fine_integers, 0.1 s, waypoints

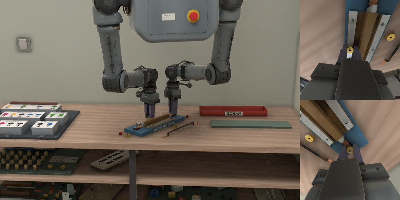R 441 -138 48, 0 0 -100, 99 15 0, 22. L 390 -3 46, 0 0 -100, -87 -49 0, 21. Base. Camera -1661 488 713, 94 -23 -27, -24 -97 -1
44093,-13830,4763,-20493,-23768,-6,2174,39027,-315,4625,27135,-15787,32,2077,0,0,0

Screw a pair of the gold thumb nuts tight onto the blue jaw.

44115,-13933,4819,-27295,-15491,-22,0,39042,-230,4631,20055,-24138,26,47,37,9,4
